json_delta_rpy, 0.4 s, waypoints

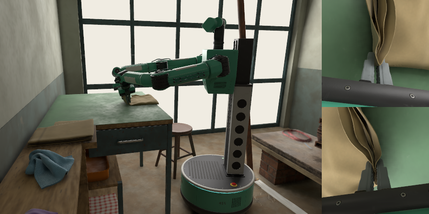R 756 -43 837, -29 24 -93, 92 35 -20, 7. L 689 82 838, -6 -39 -92, -92 -34 21, 5. Base. Camera 331 1747 1225, 7 -97 -25, -100 -8 1

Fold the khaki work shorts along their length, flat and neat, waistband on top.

{"right": {"position": {"x": -2.6, "y": -2.1, "z": -0.5}, "grip": 0.04}, "left": {"position": {"x": -0.3, "y": -0.2, "z": 0.1}, "rotation": {"roll": 0.0, "pitch": 0.1, "yaw": 0.0}, "grip": 0.00}, "base": {"forward": -0.4, "left": 0.1, "turn_left": 0.0}}
